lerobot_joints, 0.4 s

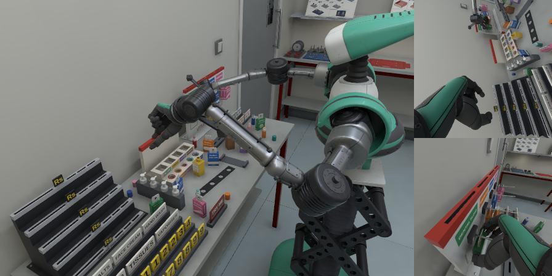R joints 92 19 -103 48 -128 85 -33, 703 -277 998, 51 -7 -86, -17 -99 -2, 53, tips 15 11 124, 22 79 126, 4 79 126, -12 72 122, -27 74 109. L joints 65 78 -29 90 99 -71 -74, 536 452 1250, 64 27 -72, -38 92 1, 24, tips 15 -20 124, 15 -74 126, 6 -43 74, -10 -40 66, -22 -39 59. Torso joints 314. Base. Camera 149 1079 1675, 30 -81 -51, -94 -33 -3
{"right_j1.pos": 91.7, "right_j2.pos": 18.9, "right_j3.pos": -103.4, "right_j4.pos": 48.5, "right_j5.pos": -127.7, "right_j6.pos": 84.6, "right_j7.pos": -33.5, "right_grip.pos": 55, "right_thumb_x.pos": 15.2, "right_thumb_y.pos": 11.3, "right_thumb_z.pos": 124.3, "right_index_x.pos": 21.6, "right_index_y.pos": 78.9, "right_index_z.pos": 125.7, "right_middle_x.pos": 4.0, "right_middle_y.pos": 78.9, "right_middle_z.pos": 125.7, "right_ring_x.pos": -12.4, "right_ring_y.pos": 71.9, "right_ring_z.pos": 121.8, "right_little_x.pos": -27.4, "right_little_y.pos": 73.7, "right_little_z.pos": 109.1, "left_j1.pos": 64.9, "left_j2.pos": 78.2, "left_j3.pos": -28.5, "left_j4.pos": 90.0, "left_j5.pos": 98.8, "left_j6.pos": -70.7, "left_j7.pos": -74.2, "left_grip.pos": 25, "left_thumb_x.pos": 14.5, "left_thumb_y.pos": -20.0, "left_thumb_z.pos": 124.1, "left_index_x.pos": 14.9, "left_index_y.pos": -74.1, "left_index_z.pos": 125.7, "left_middle_x.pos": 6.3, "left_middle_y.pos": -43.4, "left_middle_z.pos": 73.8, "left_ring_x.pos": -9.8, "left_ring_y.pos": -40.2, "left_ring_z.pos": 66.1, "left_little_x.pos": -21.5, "left_little_y.pos": -38.7, "left_little_z.pos": 59.3, "t1.pos": 314.3, "forward.pos": 0.0, "left.pos": 0.0, "turn_left.pos": 0.0}

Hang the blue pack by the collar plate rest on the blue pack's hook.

{"right_j1.pos": 95.1, "right_j2.pos": 23.8, "right_j3.pos": -103.0, "right_j4.pos": 58.3, "right_j5.pos": -127.2, "right_j6.pos": 89.3, "right_j7.pos": -31.5, "right_grip.pos": 70, "right_thumb_x.pos": 15.2, "right_thumb_y.pos": 4.8, "right_thumb_z.pos": 124.3, "right_index_x.pos": 21.6, "right_index_y.pos": 86.9, "right_index_z.pos": 125.7, "right_middle_x.pos": 3.9, "right_middle_y.pos": 86.9, "right_middle_z.pos": 125.7, "right_ring_x.pos": -12.4, "right_ring_y.pos": 88.2, "right_ring_z.pos": 121.9, "right_little_x.pos": -27.4, "right_little_y.pos": 88.4, "right_little_z.pos": 109.1, "left_j1.pos": 64.9, "left_j2.pos": 78.3, "left_j3.pos": -28.5, "left_j4.pos": 90.1, "left_j5.pos": 98.9, "left_j6.pos": -70.7, "left_j7.pos": -74.2, "left_grip.pos": 25, "left_thumb_x.pos": 14.7, "left_thumb_y.pos": -19.9, "left_thumb_z.pos": 124.2, "left_index_x.pos": 15.3, "left_index_y.pos": -73.8, "left_index_z.pos": 125.0, "left_middle_x.pos": 6.3, "left_middle_y.pos": -44.1, "left_middle_z.pos": 73.5, "left_ring_x.pos": -9.9, "left_ring_y.pos": -40.5, "left_ring_z.pos": 65.5, "left_little_x.pos": -21.3, "left_little_y.pos": -38.6, "left_little_z.pos": 59.3, "t1.pos": 314.3, "forward.pos": 0.0, "left.pos": 0.1, "turn_left.pos": 0.0}
